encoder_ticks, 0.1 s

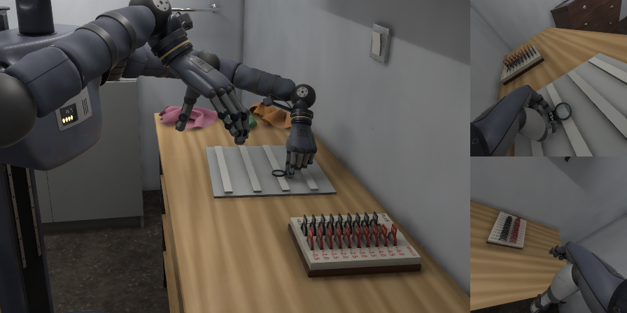R joints 107 40 -76 116 -104 97 -107, 495 -119 314, 0 0 -100, 100 0 0, 96, tips 15 -12 123, 21 106 124, 4 106 125, -13 107 122, -28 104 102. L joints 65 61 -74 66 121 -72 -69, 537 385 23, -15 -9 -99, -41 91 -2, 9, tips 15 -30 124, 16 -63 125, 6 -44 71, -10 -40 63, -21 -39 57. Torso joints 638. Base. Camera 803 -914 627, -29 87 -39, 95 32 3
3260,2505,1178,3365,865,3148,829,96,15,-12,123,21,106,124,4,106,125,-13,107,122,-28,104,102,2786,2744,1207,2800,3429,1227,1264,9,15,-30,124,16,-63,125,6,-44,71,-10,-40,63,-21,-39,57,638,0,0,2048

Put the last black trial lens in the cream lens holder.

3260,2506,1178,3366,865,3148,829,96,15,-12,123,21,106,124,4,106,125,-13,107,122,-28,104,102,2801,2742,1212,2810,3420,1225,1282,0,15,-34,123,16,-60,124,6,-44,69,-10,-40,61,-20,-39,55,638,0,0,2048
